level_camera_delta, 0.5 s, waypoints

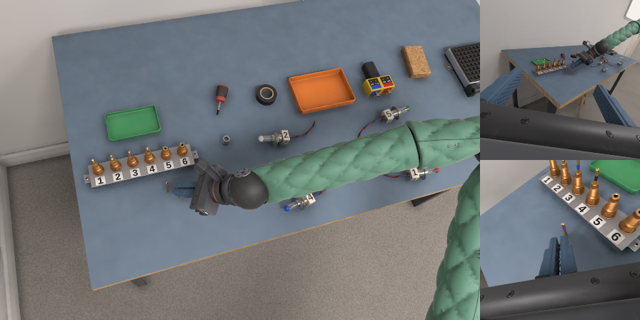R -36 929 309, -74 65 17, 23 0 97, 4. L -355 753 -84, 45 7 89, 89 5 -45, 110. Camera 998, 11 91 39, 99 -12 0

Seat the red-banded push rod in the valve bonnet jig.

R479432556500531499496 L500500499500500500500
